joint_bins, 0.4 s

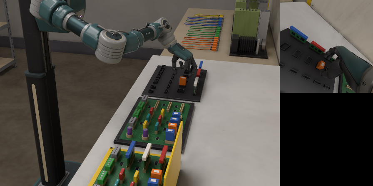R joints 70 22 -85 96 35 -79 76, 584 41 78, 0 0 -100, 100 1 0, 49, tips 15 14 124, 24 78 126, 6 79 126, -10 41 66, -21 39 60. Torso joints 770. Base. Camera 792 -1431 697, -24 87 -44, 96 26 0

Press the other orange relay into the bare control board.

120 126 125 121 120 136 129 89 128 135 128 128 119 128 128 121 128 128 128 128 128 128 128 128 128 128 128
